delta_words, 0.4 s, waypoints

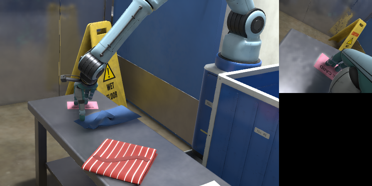R -183 637 1346, -1 100 2, -27 -2 96, 114, tips 18 -19 144, 25 125 148, 5 135 147, -15 125 145, -33 122 123. Camera 652, 3 37 93, 100 -9 0

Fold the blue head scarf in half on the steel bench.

R left 2 away 8 tipaway 0t500506503i500499500m500487502r500500500l500501500
